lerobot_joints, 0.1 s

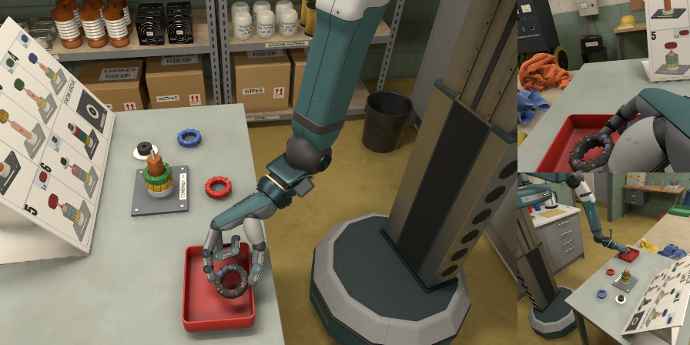R joints -19 94 74 -45 62, 659 247 43, 32 67 -66, 90 -43 0, 33, tips 20 13 125, 15 77 125, 6 45 63. Torso joints 965. Camera 746 594 614, -26 -67 -69, -93 36 0
{"j1.pos": -19.1, "j2.pos": 93.9, "j3.pos": 73.6, "j4.pos": -45.5, "j5.pos": 61.8, "grip.pos": 35, "thumb_x.pos": 19.7, "thumb_y.pos": 12.9, "thumb_z.pos": 124.9, "index_x.pos": 14.7, "index_y.pos": 77.2, "index_z.pos": 125.5, "middle_x.pos": 6.1, "middle_y.pos": 44.9, "middle_z.pos": 62.5, "t1.pos": 965.3}

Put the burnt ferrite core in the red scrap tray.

{"j1.pos": -18.9, "j2.pos": 90.2, "j3.pos": 74.6, "j4.pos": -39.2, "j5.pos": 51.6, "grip.pos": 19, "thumb_x.pos": 21.7, "thumb_y.pos": 25.9, "thumb_z.pos": 122.9, "index_x.pos": 16.7, "index_y.pos": 63.2, "index_z.pos": 123.5, "middle_x.pos": 6.1, "middle_y.pos": 44.5, "middle_z.pos": 62.7, "t1.pos": 965.6}
